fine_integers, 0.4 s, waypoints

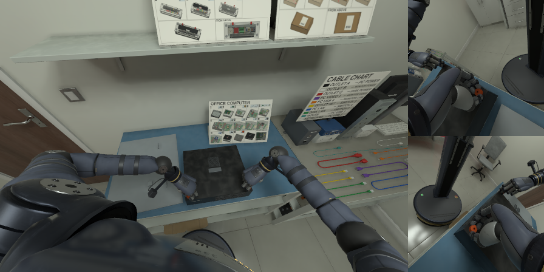R 438 -91 108, 0 0 -100, -75 66 0, 11, tips 14 33 124, 24 60 125, 6 58 124, -9 40 62, -21 40 57. L 288 175 106, 1 0 -100, 4 100 0, 10, tips 17 -35 123, 23 -62 125, 5 -58 123, -10 -40 63, -21 -40 57. Base. Camera 123 28 788, 60 24 -76, 37 -93 0
43808,-9103,10807,12901,-28626,60,1052,1416,3341,12371,2409,5956,12485,587,5829,12419,-949,4007,6249,-2082,3975,5653,28816,17459,10631,650,31356,68,967,1696,-3515,12301,2313,-6154,12469,522,-5809,12316,-960,-4003,6330,-2139,-3953,5706,0,0,0

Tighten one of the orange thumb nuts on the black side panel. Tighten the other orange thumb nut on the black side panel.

43688,-9038,10795,-581,-31416,58,0,1795,5515,11583,2209,4856,12085,587,5029,12019,-947,4011,5839,-2078,4011,5366,28839,17381,10770,14132,28036,-11,0,1743,-6583,10892,2116,-4290,11817,575,-4518,11723,-956,-4016,5858,-2093,-3954,5428,1,10,-4
